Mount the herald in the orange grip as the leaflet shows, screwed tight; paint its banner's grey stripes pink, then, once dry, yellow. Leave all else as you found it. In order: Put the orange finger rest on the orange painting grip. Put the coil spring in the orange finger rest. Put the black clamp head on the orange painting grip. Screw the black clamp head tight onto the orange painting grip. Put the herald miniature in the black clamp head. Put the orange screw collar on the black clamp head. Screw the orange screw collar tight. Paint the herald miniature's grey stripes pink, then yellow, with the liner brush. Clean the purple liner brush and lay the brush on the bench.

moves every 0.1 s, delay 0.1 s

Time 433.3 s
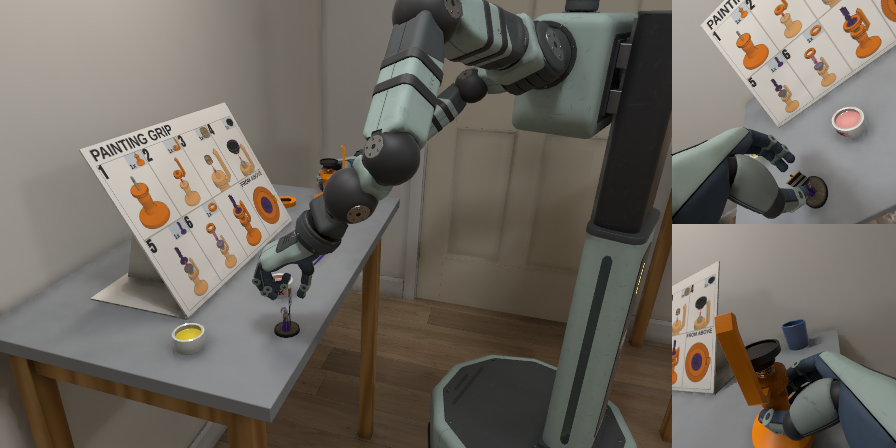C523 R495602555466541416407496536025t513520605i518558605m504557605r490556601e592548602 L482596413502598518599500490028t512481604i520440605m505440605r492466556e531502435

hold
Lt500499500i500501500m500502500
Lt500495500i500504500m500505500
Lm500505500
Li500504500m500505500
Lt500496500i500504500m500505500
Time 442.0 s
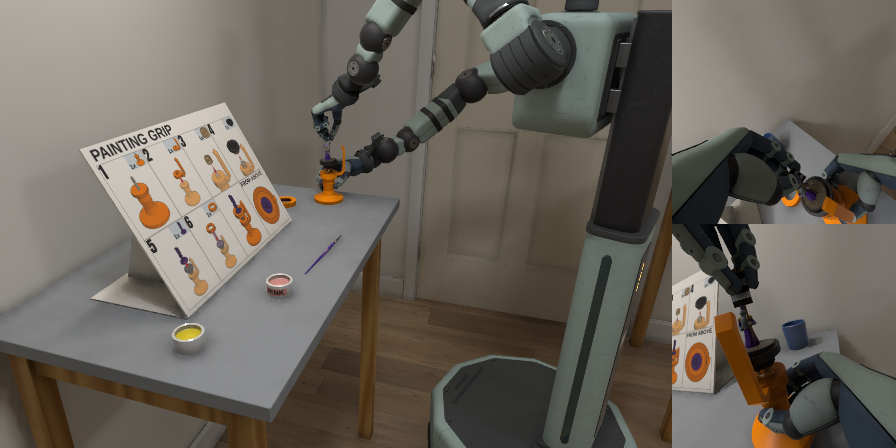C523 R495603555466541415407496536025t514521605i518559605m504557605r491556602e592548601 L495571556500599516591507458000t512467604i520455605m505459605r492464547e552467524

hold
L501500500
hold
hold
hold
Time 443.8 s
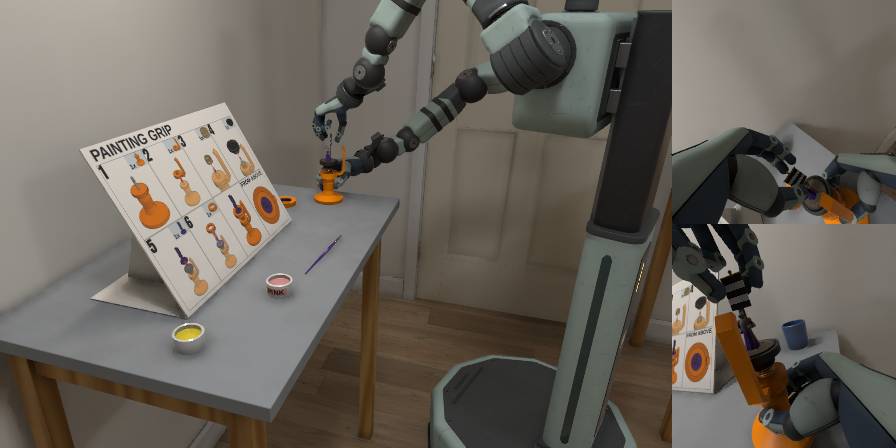C523 R495603555466541416407496536025t513521604i518558605m504557606r491556602e592548602 L496571555497598518590511458023t512479604i520443605m505443605r492467554e552467523

Lr500500501
L500498500
L500497500
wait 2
L501499500
hold
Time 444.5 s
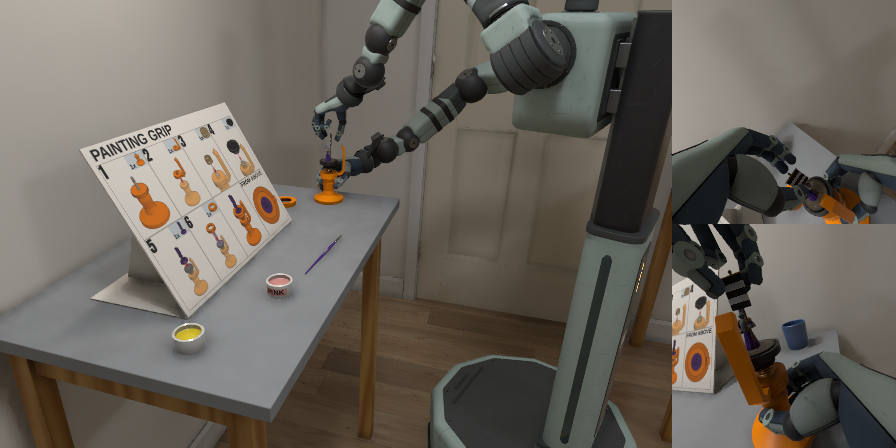C523 R495603555466541416407496536025t513521604i518558605m504557606r491556602e592548602 L496570555497598518590511458024t512479604i520443605m505443605r492466555e552466522

hold
hold
L500488500t500502500i500498500m501497500
L498478499500501500500t500505500i500494500m501494500
L488477496499507499500t500509500i500491500m500491500
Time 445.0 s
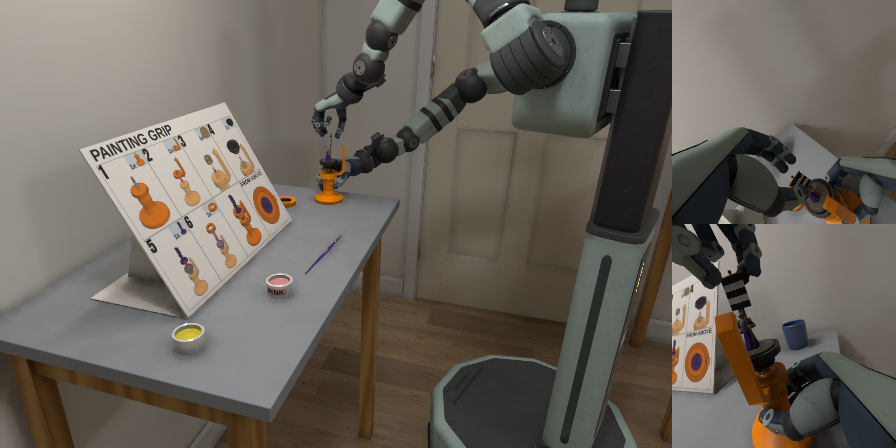C523 R495603555466541415407496536025t513521604i518558605m504557606r491556602e592548602 L496567556497598518590511458025t512480604i520442605m505442605r492466555e553465522

L476484493497513499500t500511500i500489500m500489500
L467493491496517499500t500512500i500489500m500489500
L464502490496518498500t500512500i500488500m500489500
L461508488497518498500t500512500i499488500m500489500
L458514487497518499500m500492500
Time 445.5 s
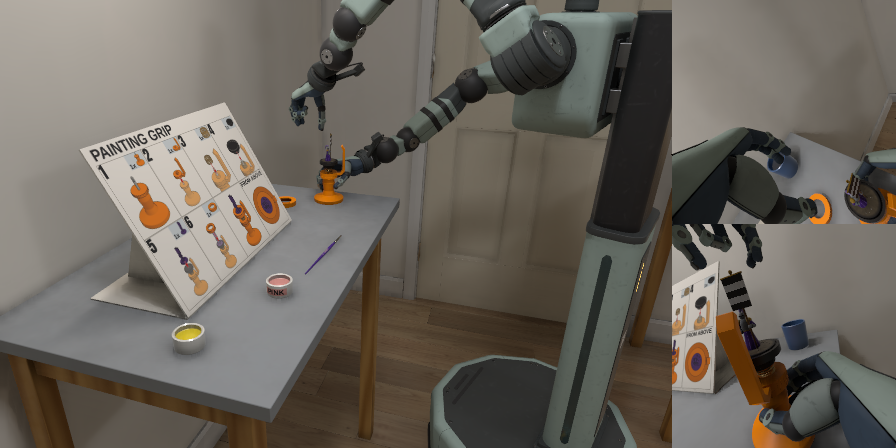C523 R495603555466541416407496536025t513521604i518559605m503557606r491556602e592548602 L482563552503599512577505436057t512495604i520426606m505426605r492466555e543465511

L462526488496518499500
L470539491496516499500i500499500
L483549495498512500500
L493553498499507500500
L499553500
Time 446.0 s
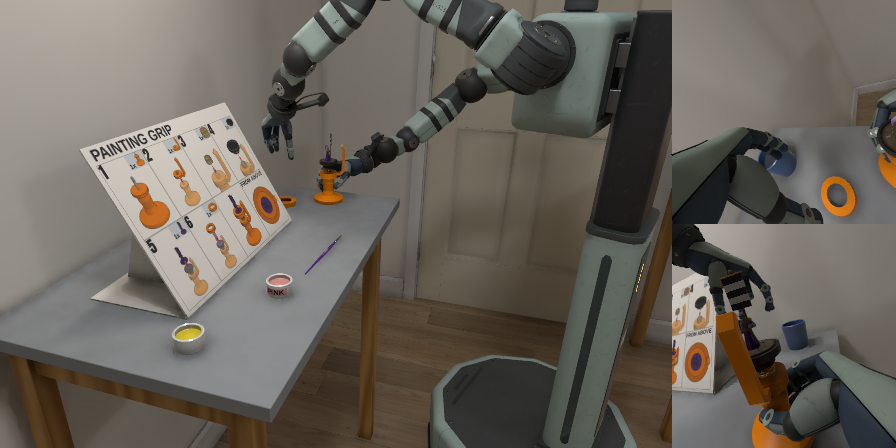C523 R495603555466541416407496536025t513521604i518558605m503557606r491556602e592548602 L467581547508600505557500418070t512502604i520419605m505420605r492466555e524485506

Rt501513497m500496498r498501501 L500549501
L501540500
L500528500
L501515501
hold
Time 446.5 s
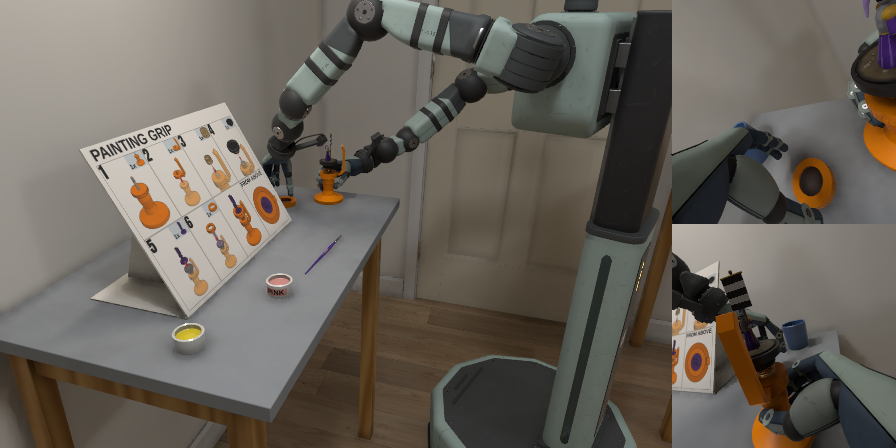C523 R495602555466541416407496536025t513521604i518558605m503557605r490556602e592548602 L466602547508600504556499417070t512502604i520419606m505420605r492466555e517503507

hold
L501499500
hold
hold
hold
L501499501
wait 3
L502507502500500501500
L502514504
L502518503
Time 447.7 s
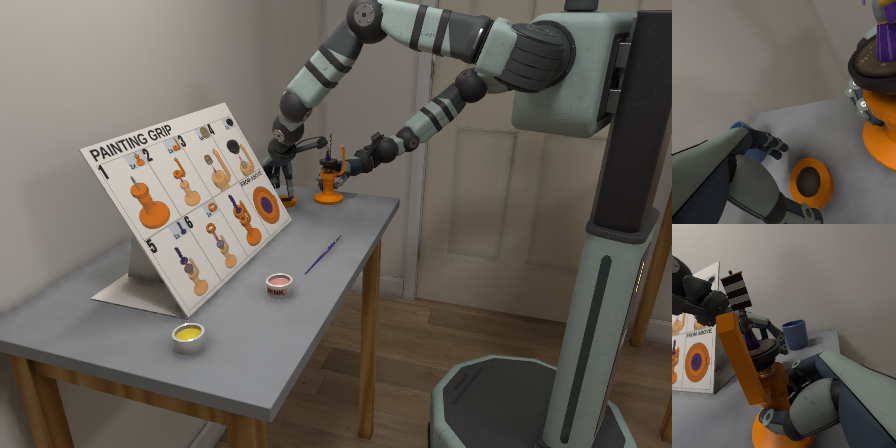C523 R495602555466541416407496536025t513521604i518558605m503557605r490556602e592548602 L466603548507600505556500417070t512502604i520419606m505420605r492466555e517504508

L501515501
L501509500
hold
hold
Lt500498500i500501500m500502501
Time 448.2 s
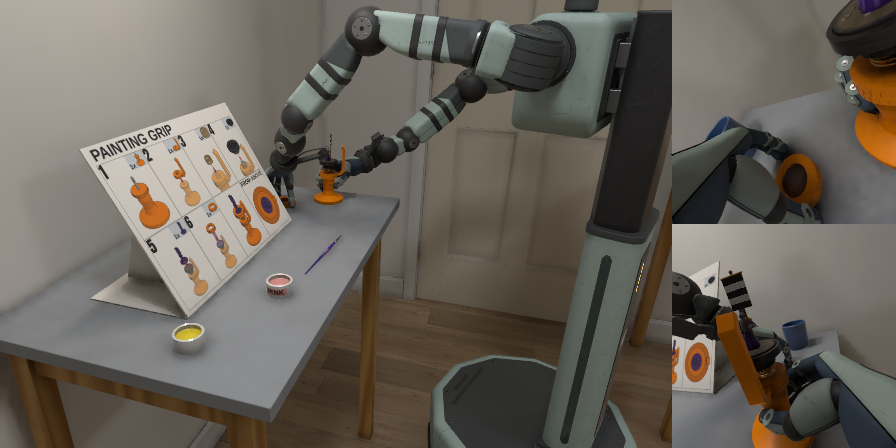C523 R495602555466541416407496536025t513521604i518558605m503557605r490556602e592548602 L466609548507600505556500417070t512502604i520419606m505420605r492466555e516510508

Lt500494500i500504500m500506501
hold
Lt500495500i500504500m500505500
Lt500495500i500504500m500505500
Lt500495500i500504500m500505500
Lt500495500i500504500m500505500
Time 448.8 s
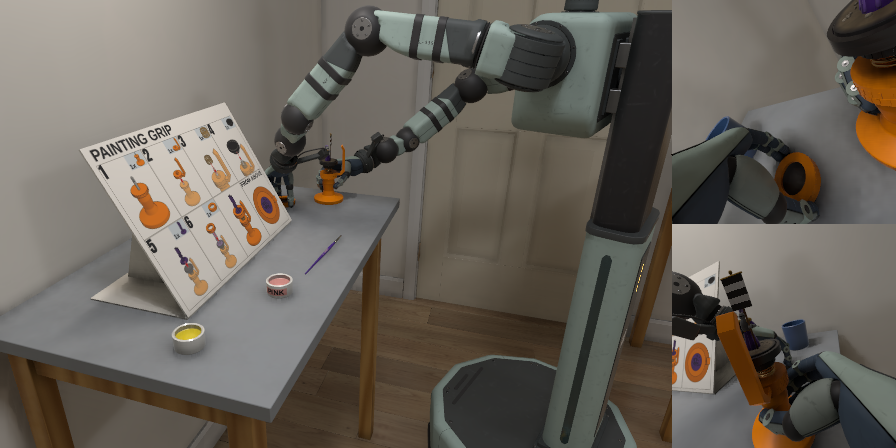C523 R495602555466541416407496536025t513521604i518558605m503557605r490556602e592548602 L466609549506600505556501417059t512496604i520424605m506424605r492466555e516510508

Lt500495500i500504500m500505500
Lt500495500i500504500m500505500
Lt500501500i500499500m500505500
Li500499500
Lt501500500m499500500
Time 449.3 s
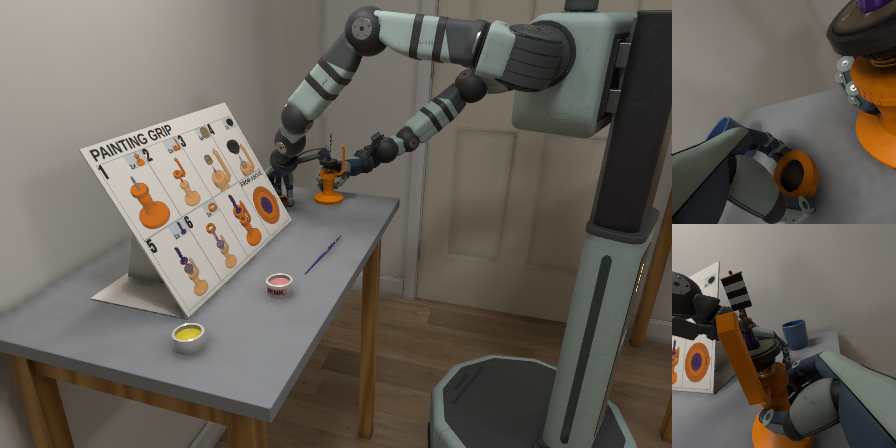C523 R495602555466541416407496536025t513521604i518558605m503557605r490556602e592548602 L466609549507600505556500417052t512492604i520427605m506428605r492466555e516510508

L501501499500499500500t501494500i500503500m500501500
Lt501489499i500505500m500503500r500500498
L501501499m500504500
Li500505500m499505500r500500497
hold
Lm499506500r500500498
Lr500500498
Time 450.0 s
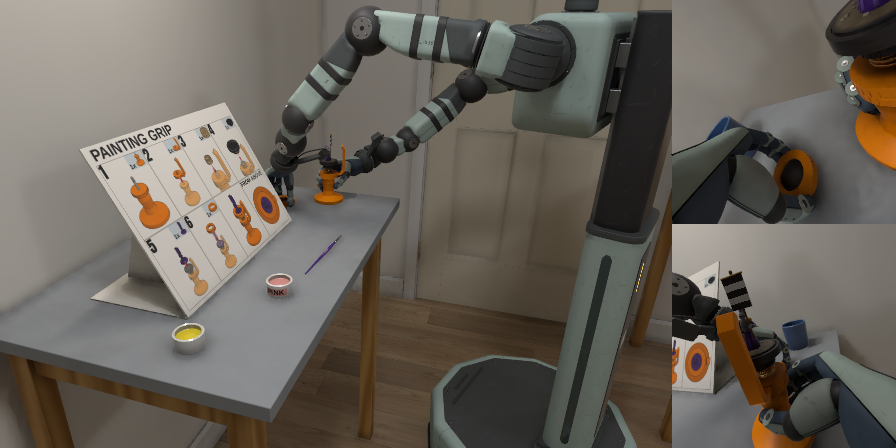C523 R495602555466541416407496536025t513521604i518558605m503557605r490556602e592548602 L466609549506600506557501418050t513490604i520428605m505428605r492466552e516510508

L501500498
L500493497t500492500m500505500r500500498
L499485495
L499477496i499505500r500499498
L500473497
L500465499
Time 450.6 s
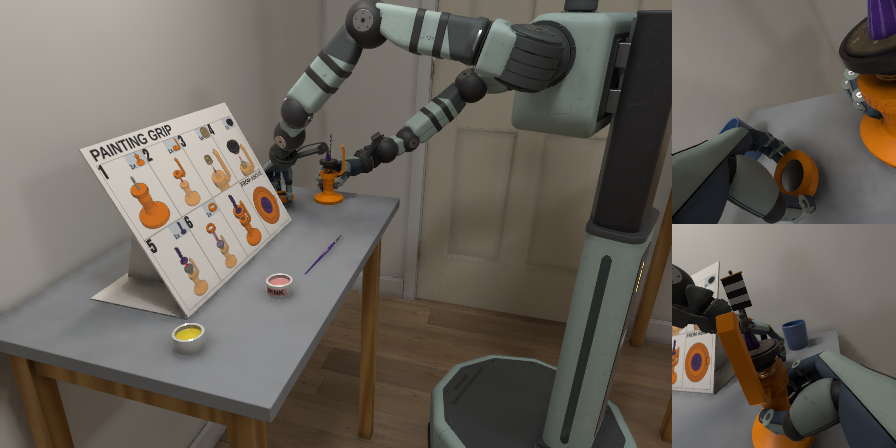C523 R495602555466541416407496536025t513521604i518558605m503557605r490556602e592548602 L466604547506600505557501418050t513491605i520428606m505429605r492466549e517505507

L500459500r500499499
L500453501
L501451500
L502450500r500499499
L504451501500498499500
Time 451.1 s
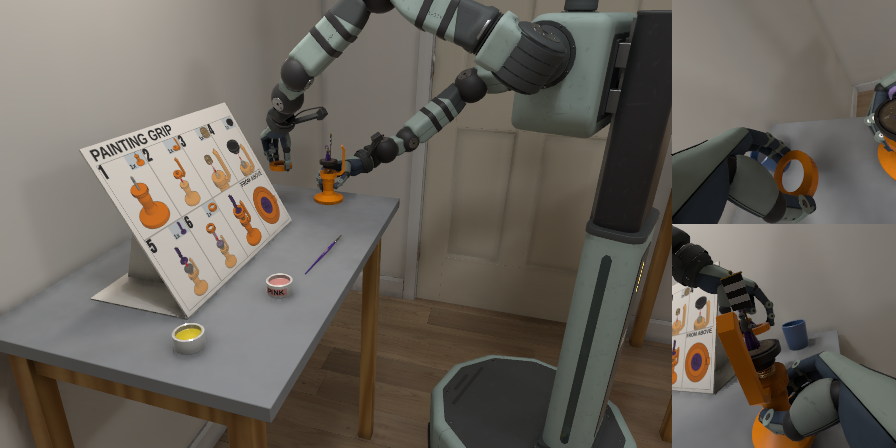C523 R495602555466541416407496536025t513521604i518558605m503557605r490556602e592548602 L466583546506600505557501418050t513491605i520428606m505429605r492465548e522488505

L510456504500496499500
L517464506500495500500
L524476508499495500500
Rt502513497m500497499r498500500 L529484509499496500500
L532492510500496500500
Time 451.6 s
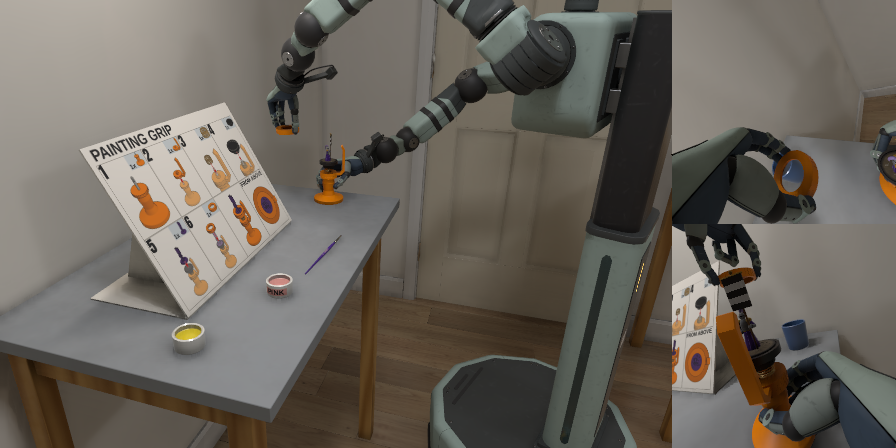C523 R495602555466541416407496536025t513521604i518558605m503557605r490556602e592548602 L472563548506600506562501422050t513491605i520428606m505429605r492464547e533472505

L534496511500495500500
L534499511500494499500
L532500510500494500500
L527502508500495500500
L520503506499496500500e515498514
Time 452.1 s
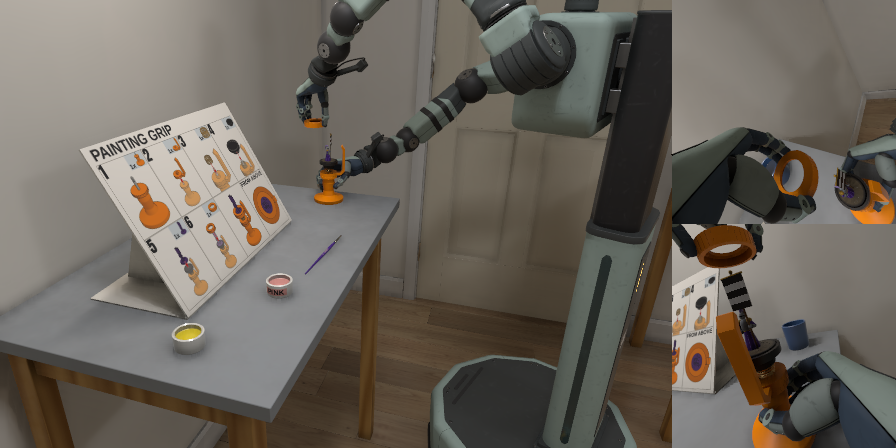C523 R495602555466541415407496535025t513521604i518558605m503557605r490556601e592548601 L489561554506600506569501428050t513491605i520428606m505429605r492464547e545464511

L511507503
L505509501500499500500
L501507500
hold
hold
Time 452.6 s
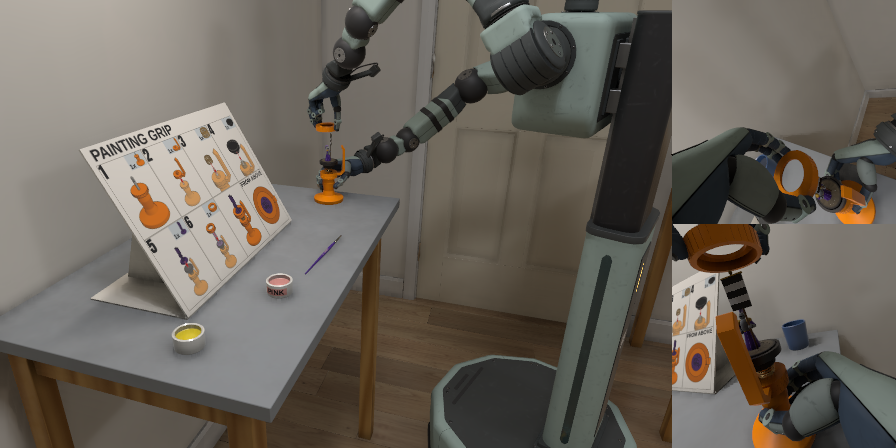C523 R495602555466541415407496535025t513521604i518558605m503557605r490556601e592548602 L494564555505600506572500431050t513491605i520428606m505429605r492464547e549464515

hold
L502503500
L503507501
L503511501
L502513500
L501516499t499491499
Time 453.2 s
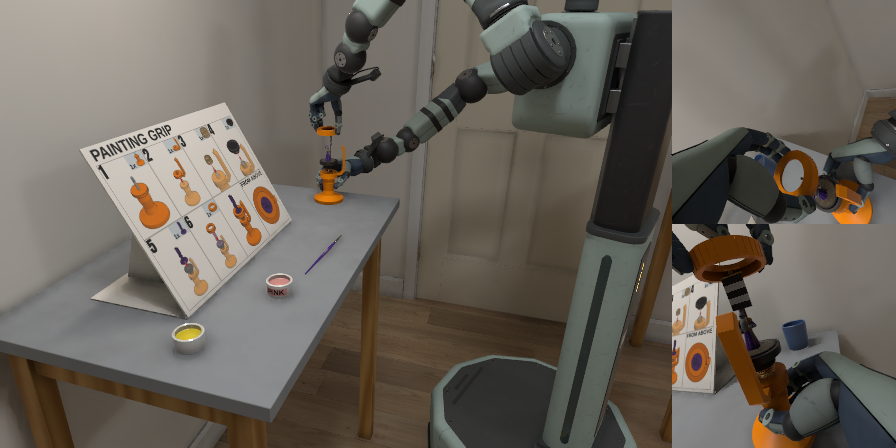C523 R495602555466541415407496535025t513521604i518558605m503557605r490556601e592548602 L495567555505600506572500431050t513491605i520428606m505429605r492464547e548465516

L501518499
L500519500
L500518499
L500517498500499500500
L500515497
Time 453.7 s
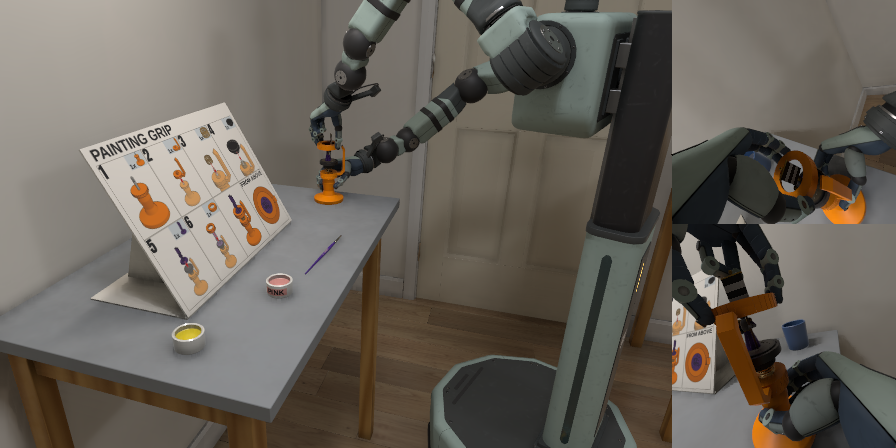C523 R495602555466541415407496535025t513521604i518558605m503557605r490556601e592548602 L495576555505600506572500431050t512491604i520428606m505429605r492464547e543471519

L500512498
L501510499
L501506500
hold
Lt502491500
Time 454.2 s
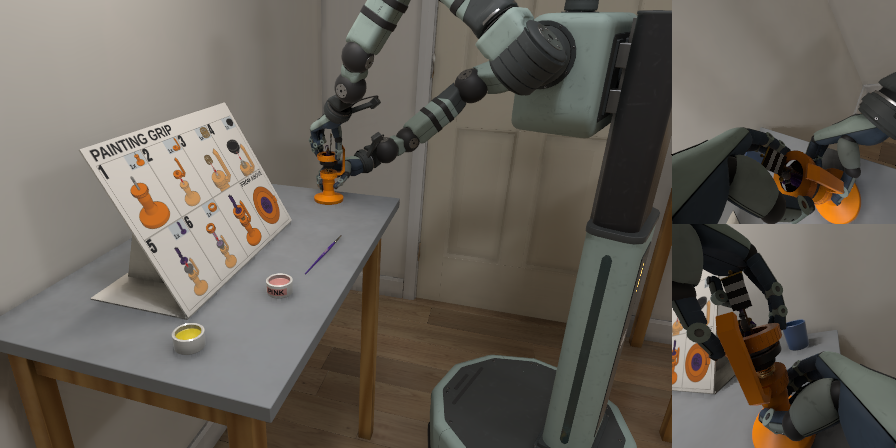C523 R495602555466541415407496536025t513521604i518558605m503557605r490556601e592548602 L495582555505600506573500431050t512491604i520428606m505429605r492464547e540475520

hold
hold
L500501500
L500502500
L501502500
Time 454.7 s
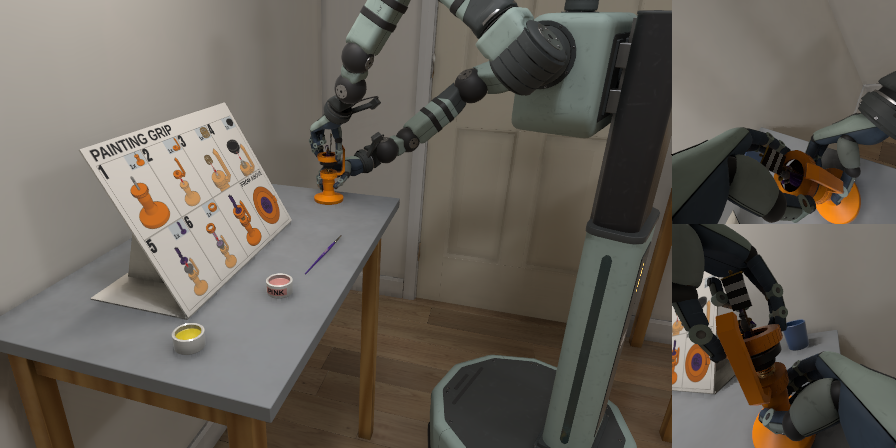C523 R495602555466541415407496536025t513521604i518558605m503557605r490556601e592548602 L495582555505600506573500431050t513491605i520428606m505429605r492464547e539475520

Rt500513497i500492498r498501501 L501502500
L501503500
L500503500
L500502499
L500502499
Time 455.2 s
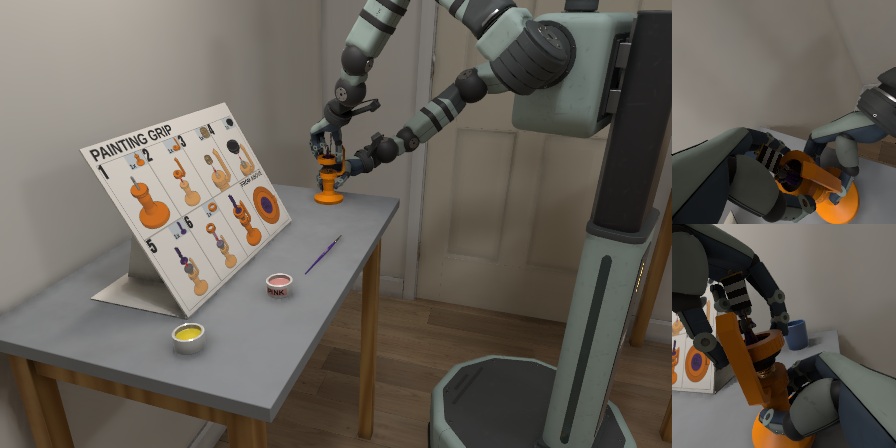C523 R495602555466541416407496536025t513521604i518558605m503557605r490556601e592548602 L495584555505600506572500431050t513491605i520428606m505429605r492464547e539476521

L501503499t499491499
R501500500500500500500 L500500500
hold
hold
R501500500
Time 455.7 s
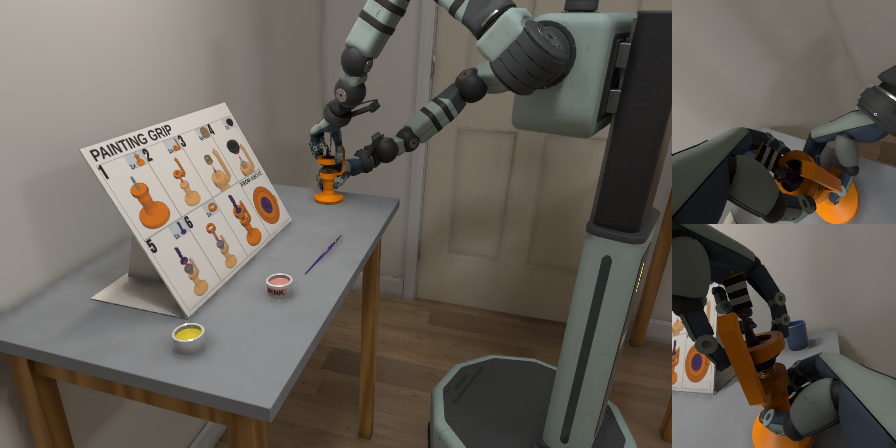C523 R495602555466541416407495536025t513521604i518559605m503557605r490556602e592548602 L494584555505600506572500431050t513491605i520429606m505429605r492464547e539476521

hold
hold
L501500499500504500500
L501500500500523500500t499487499i499506500m500505499
L501500500500544500500m501506499
L500500500501556500500t500486499
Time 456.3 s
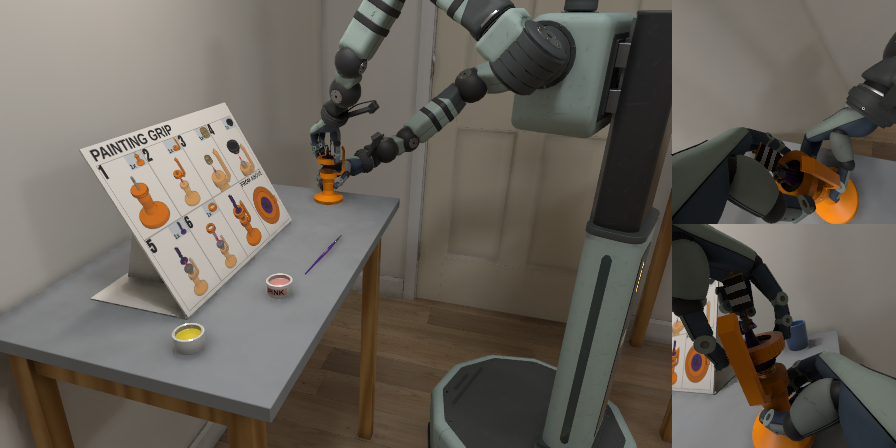C523 R495602556466541416407496536025t512521604i518559605m503557605r490556602e592548602 L495584555507600504557500418049t512491605i520429606m505429605r492464547e536477519

L500500500502558500500i500507500
L501500501501559500500
Rt502513497r499500500 L502500501501558500500
L503500501501555500500
L503500500501552500500
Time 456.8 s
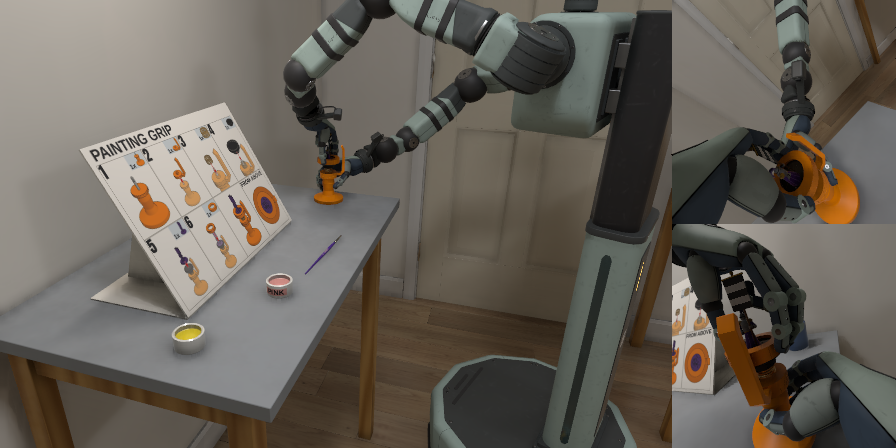C523 R495602556466541416407496536025t513520604i518558605m503557605r490556602e592548602 L495584555508600497458500409049t512490605i520429606m506429605r492464547e522493512

L502500499500536500500
L501500498500516500500
Lt502487498
hold
hold
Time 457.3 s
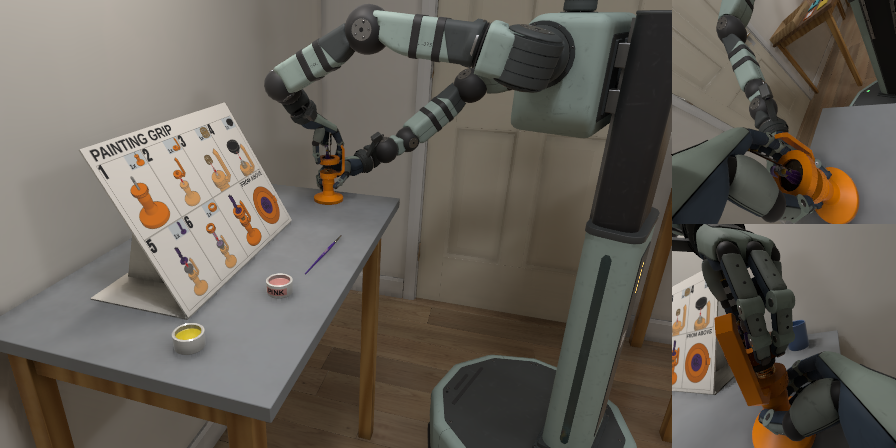C523 R495602555466541416407496536025t513520604i518558605m503557605r490556601e592548602 L494584555505600494424500435049t511490604i520428606m506428605r492464547e516509509

R501501500 Lt503488499m499508499
R502502500
R502503500
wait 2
Lt502492499i499505499m500505499
L502500500499498499500t500498500i500501500m500501500
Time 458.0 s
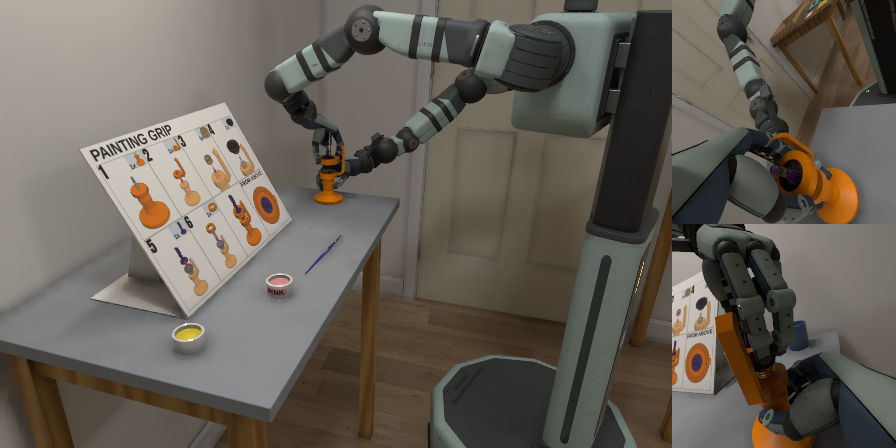C523 R495602555466541415407495535025t513520604i518558605m503557605r490556601e592548601 L494584555505600494424500435049t512490604i520428606m505428605r492464547e516509509

L502500501496496497500t500501500i500499500m500499500
L502500502494492495500
L503499502496479496500t501501500i500499500m500499500
Rr499501501 L503499502498465498500i500499500m500499500
L501497501499455500500t501502500i500497500m500497500
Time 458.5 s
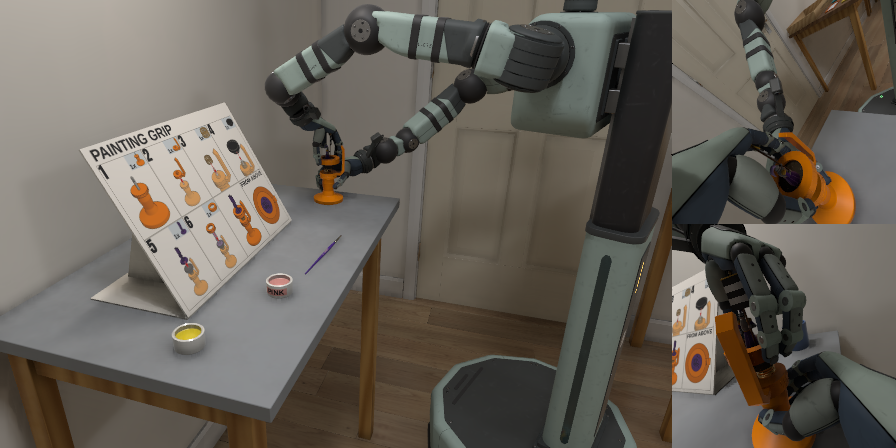C523 R495602555466541415407495535025t513520605i518558605m503557605r490555601e592548602 L495585555513599490439500420053t511493604i520427606m505427605r492464547e516509508

L500498500500447500500t501502500i500498500m500498500
L500499499500441501500i500499500
L501500499499439501500i500501500
L501500498499439500500r500501501
L502500499499442500500t500501500r500501503
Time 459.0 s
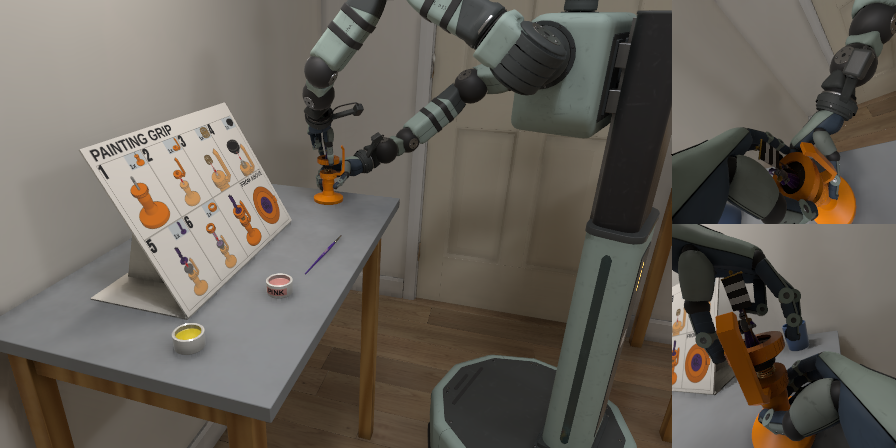C523 R495602555466541416407495536025t513520604i518558605m503557605r490556601e592548602 L494584555515599505534500406058t512495604i520425606m505425605r492464547e527484512

L502500499499447500500r500501504
L502499500500466501500t501501500i500499500r500501505
L501499501r500501505
Lr500501504
hold
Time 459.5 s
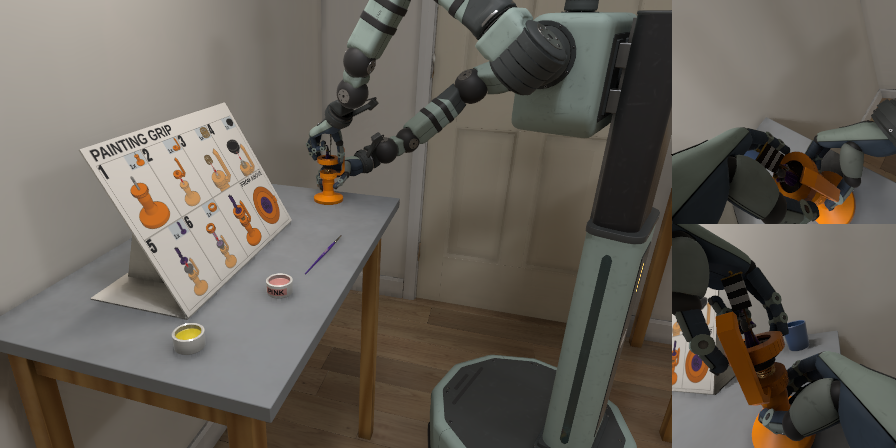C523 R495602555466541415407495536025t513520604i518558605m503557605r490556602e592548601 L494584555509599513582501443059t513496604i520425606m505425605r492466553e538476520

hold
Lr500500501
hold
L502500501
hold
L501500500
hold
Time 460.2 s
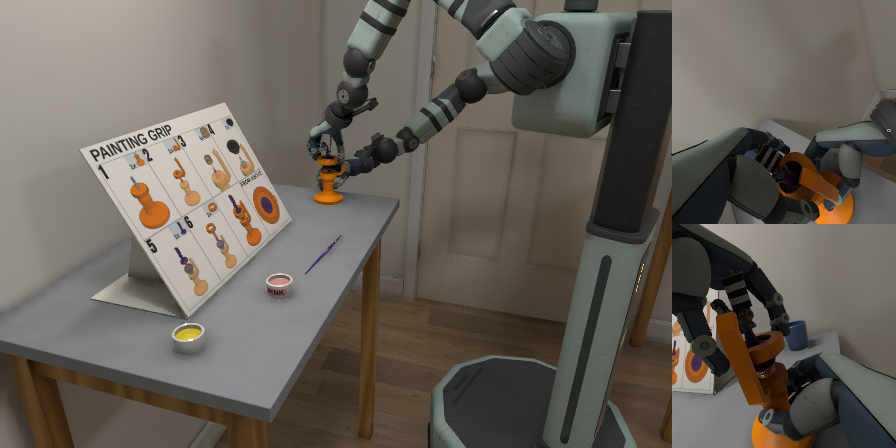C523 R495602555466541416407495536025t513520604i518558605m503557605r490556602e592548601 L495584555509599513582500443059t513496604i520425606m505425605r492466556e538476520

hold
Lt500496500i500502500m500503500
L500499500500501500500t500494500i500504500m500505500
L499499500500502500500
L500500499500502500500t500499500i500504500m500505500
L500500500500503500500i500504500m500505500
L500499500500507500500i500504500m501500500
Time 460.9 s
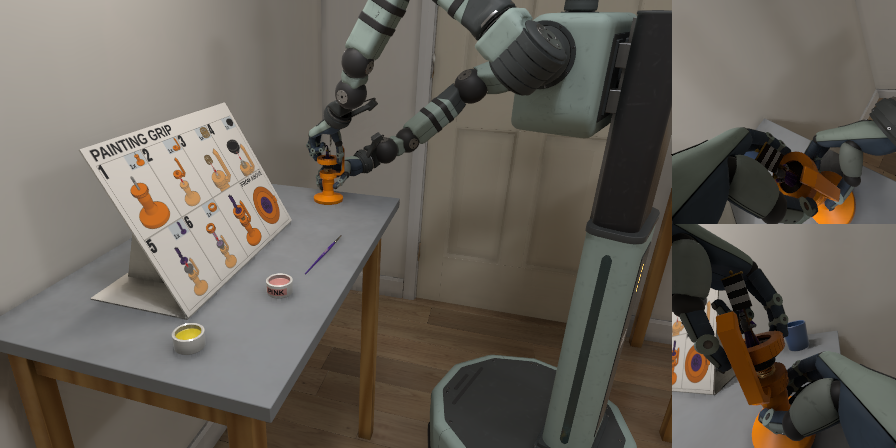C523 R495602555466541416407495536025t513520604i518558605m503557605r490556602e592548601 L494584555509599513581500441052t513493604i520429606m505429605r492466556e538476520

L500499500500525500500i500504500
L501500501500545500500t499497500i499500500m500501500
L500499501501557500500t499492500i499502499m500504499r500500499
L500499501501561500500t500487499i499505499m500507499r500500497
L501499501501561500500t500485499i500506499m500507499
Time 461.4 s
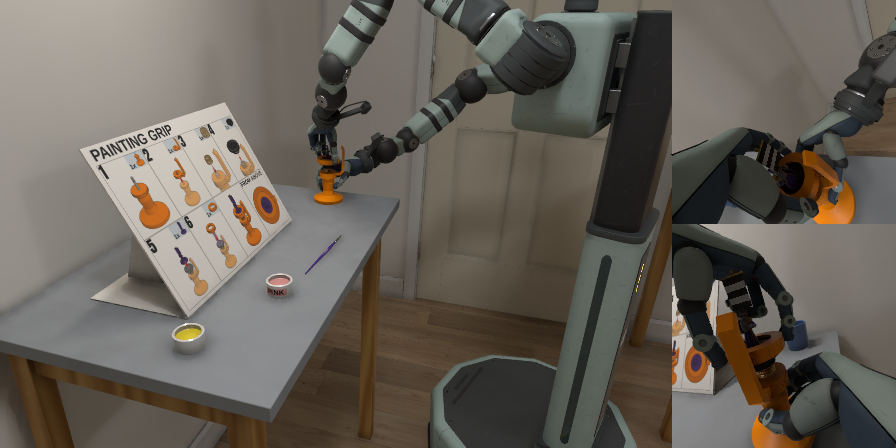C523 R495602555466541416407495536025t513520604i518558605m503557605r490556602e592548601 L494585555515599505538499407051t514494604i520431606m505430605r492466555e529482513

L502499501501559500500i500506500
L502499500501553500500t499485499i500506500m500507499r500500498
L502499500501545500500r500500498
L502500500501540500500t499486499r500500498
L501499499500529500500
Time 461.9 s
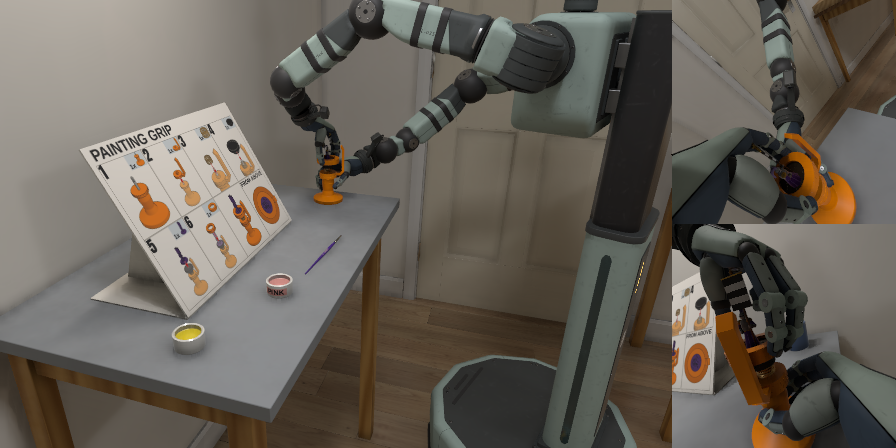C523 R495602555466541416407495536025t513520604i518558605m503557605r490556602e592548602 L495585556513599491444500417049t514492604i520431605m505431605r492466552e517505510

L500499498500513501500r500500498
hold
hold
Lt499488499i499508499r500499498
Lt499494500i500504500m500504500r500500499
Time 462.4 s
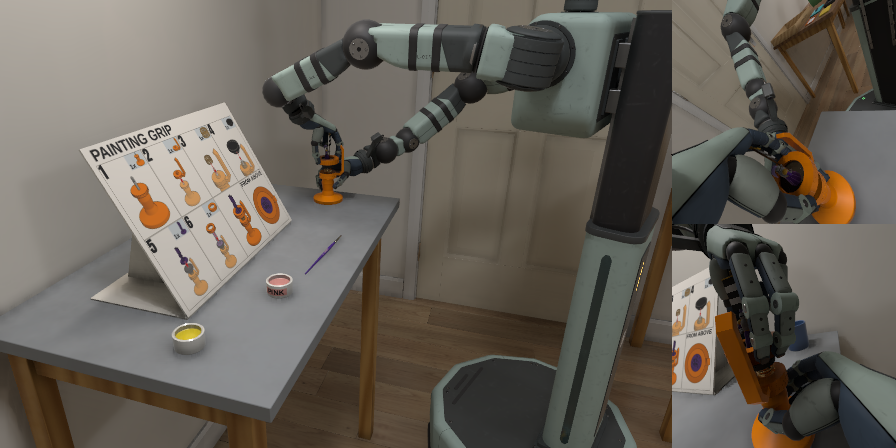C523 R495602555466541416407495536025t514521604i518559605m503557605r490556602e592548601 L494585555510599488424500435049t514491605i520430605m506430605r492466549e515516508

L502499500500498500500t501500500i500499500m500500501r500500501
L502499500500496500500t500501500m500499500
Rt500513497i499491498m501497500 L502500500500493499500t500501500e501492499
L502500501500480499500t500501500i500499500m500500499e504472501
L502499501500466499500t500502500m500499500
L501498500499457500500t500504500i500496500m500496500
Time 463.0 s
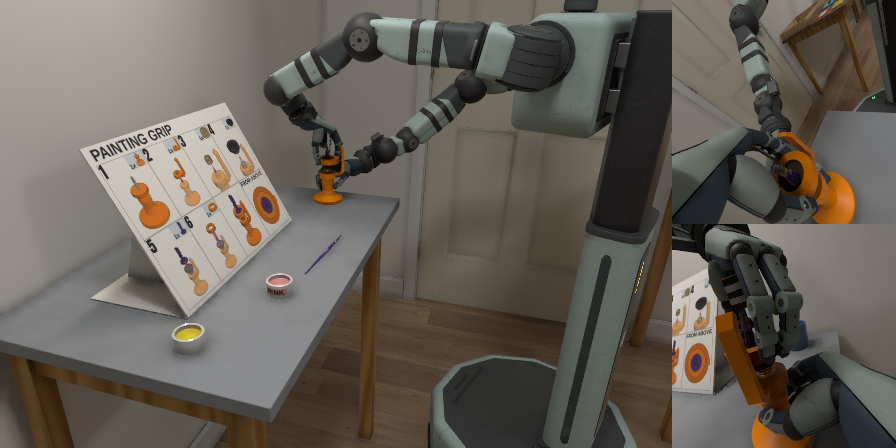C523 R495602555466541416407495536025t513520605i518558605m504557605r490556602e592548601 L494585555512599490434501425052t514493605i520428605m506428606r492466550e516510508

L501498499499448500500t500504500i500497500
L500499499499442501500
L500499498499439501500t500501500r500500502
L501500498499439500500t499500500r500500504
L502500499499441500500t499499500r500500504
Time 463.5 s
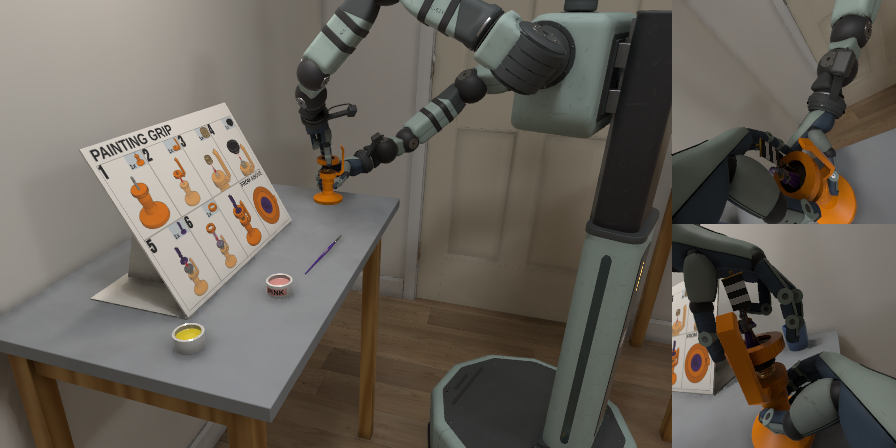C523 R495602555466541416407495536025t513521605i517558605m504557606r490556602e592548601 L494585555516599503521500402060t514497605i520425605m506424606r492466550e526485511

L502500499499445500500r500500504
L502499500500464501500m500501500
hold
hold
L500500501500500500500
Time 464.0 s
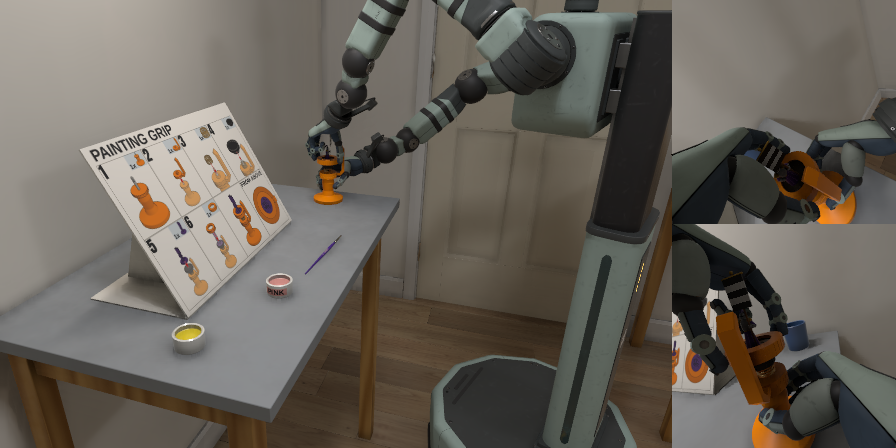C523 R495602555466541416407495536025t513521605i517559605m504557606r490556602e592548601 L494584555509599513582500443059t513497605i520425605m506425606r492466555e537476518

L501500501
hold
Lt500499500i499501500m500501500
L501500500500501500500t500496500i499504500m500505500
hold
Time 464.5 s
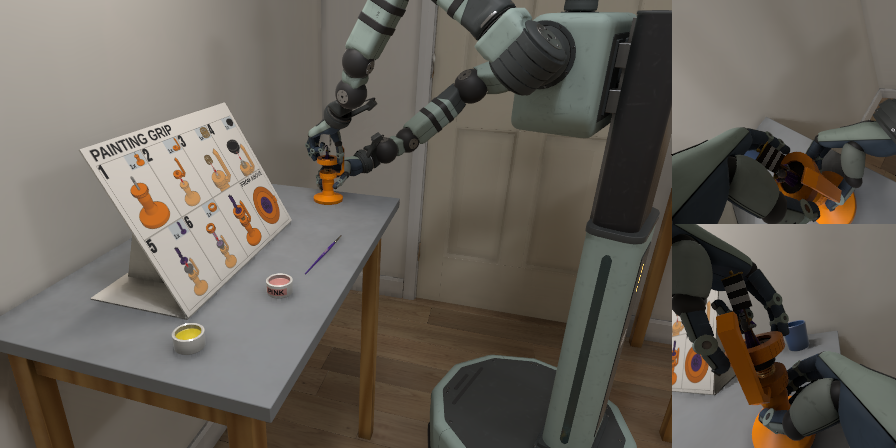C523 R495602555466541416407495536025t513521605i517559605m504557606r490556602e592548601 L494584555509599513582500443059t513497605i520425605m506425606r492466555e537476519

L501500500500502500500t500496500i500504500m500505500
L501499500500502500500t500499500i500504500m500505500
L501499500500503500500t500501500i500504500m500501500
L501499500500506500500t500499500i501500500
L501500500500523500500t500493500i500501500m500503499r500500499
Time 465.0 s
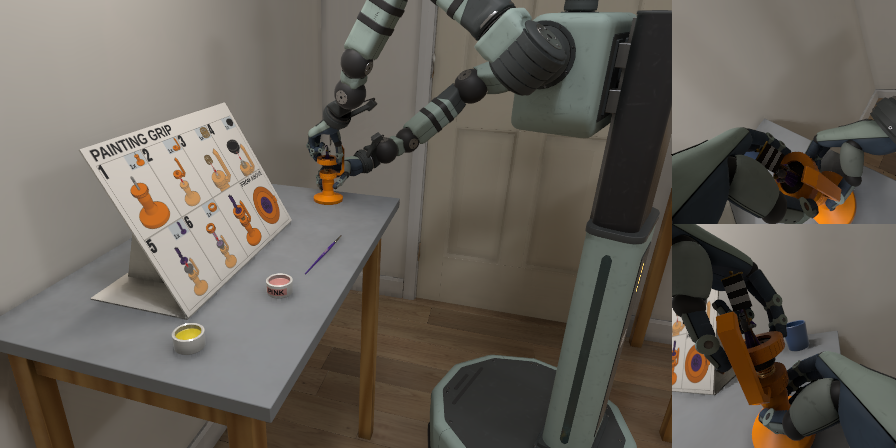C523 R495602555466541416407495536025t513521605i517559605m504557606r490556602e592548601 L494584555509599513580500440052t513495605i520430605m506430606r492466555e537476518

L500500501500543500500t500488500i500503500m500506499r500500497
L499499501501556500500t500486499i499506499m500508498
L500499501501561500500
Rt500513497m500496498 L500499501501561500500t499486499i500506500r500500498
L501499501501560500500r500500498
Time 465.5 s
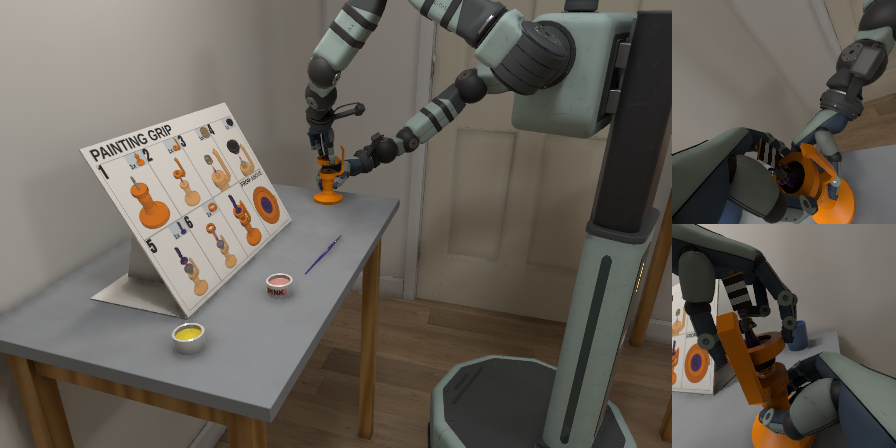C523 R495602555466541416407495536025t513521605i517559605m504557606r490556602e592548601 L494585555516599502519499402049t514493605i520431605m505431605r492466553e525485511

L502499500501555500500r500500498
L502499500501549500500r500500498
L502499500501544501500
L500499498501528501500r500500498
hold
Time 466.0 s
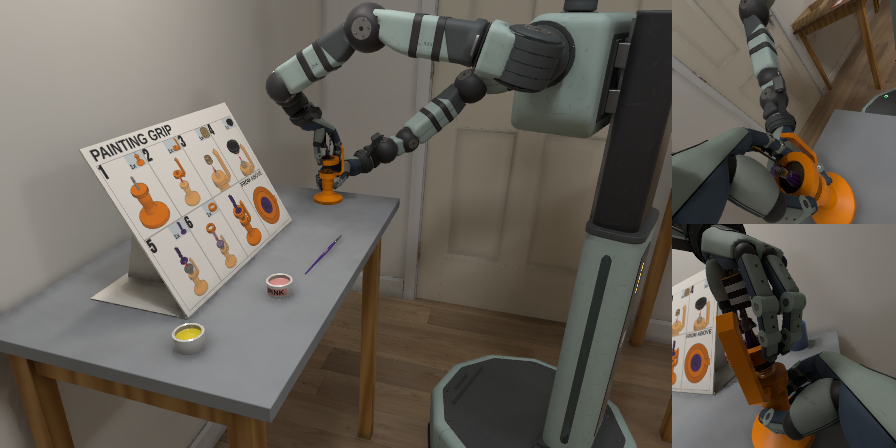C523 R495602555466541416407495536025t513521605i517558605m504557605r490556602e592548602 L495585556511599489431500427049t514492605i520431606m506431605r492466550e516511508

hold
L502499500500500500500t498489499i499507499m500509499r500499499
hold
hold
L502499499500498500500t499491499i499506500m500508499r500499499
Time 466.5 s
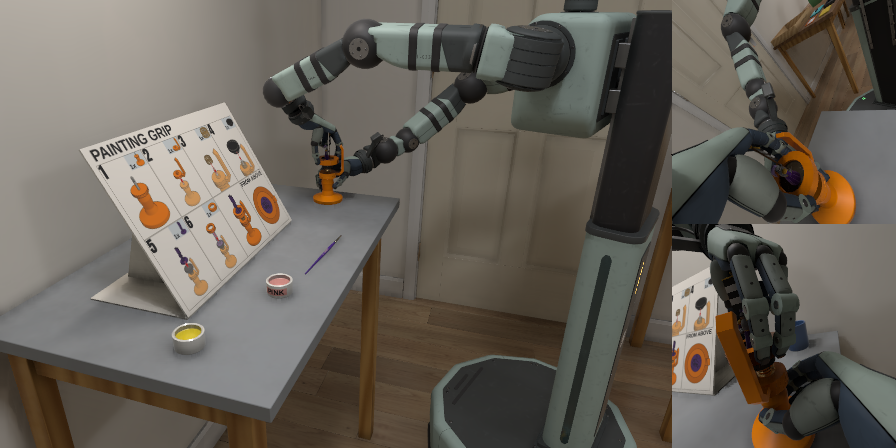C523 R494602555465541416407495536025t513521605i517559605m504557605r490556602e592548601 L494585555510599488424500435049t513491605i520430605m506430606r492465548e515515507

Lt500497500i500502500m500503500r500500499
L503499500500497500500t500501500i500499500m500500499r500501500
L503499500499493499500m500499500r500501501
L504499500499479499500t500501500i500499500
L503499500500465499500t500501500m500499500e510457507
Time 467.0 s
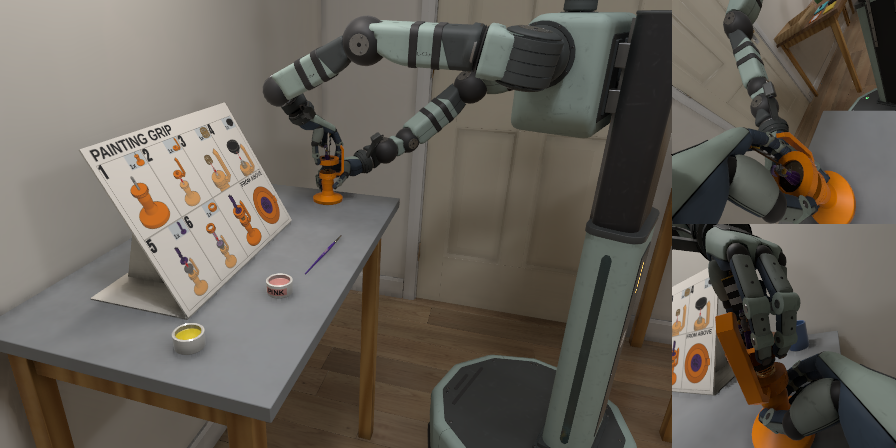C523 R495602555466541416407495536025t513521605i517559605m504557605r490556602e592548601 L494585555511599489427500431052t513492605i521429605m506428605r492466548e515513508

L502497500500456500500t501502500i500497500m500498500
L501498499499452500500t501503500i500497500m500497500
L500499499499450500500t501503500
L500500499499451500500t500502500r500500501
L501500499499451501500r500501504
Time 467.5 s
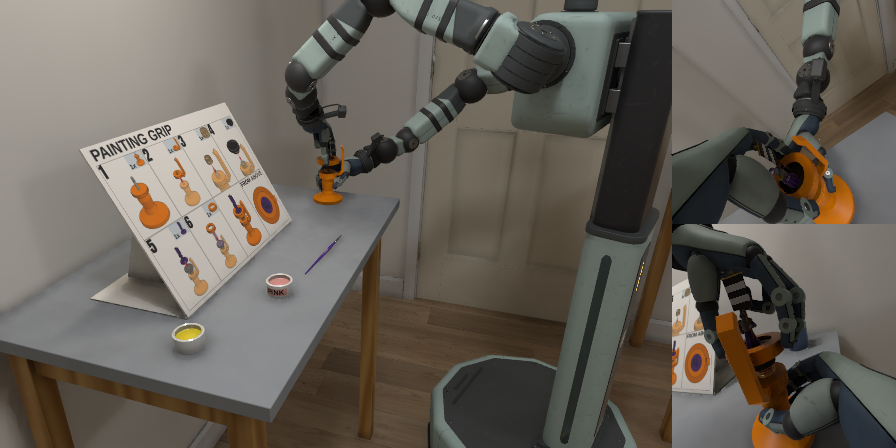C523 R495602555466541416407495536025t513521605i517559605m504557605r490556602e592548601 L495584555517599499494500400058t514496605i521426606m506425606r492466548e523490511

L501500499499451501500t499500500i499499500r500501505
L502499499499451500500r500501505
L502499500499451500500r500500504
L502499500500465501500
L501499501500484501500
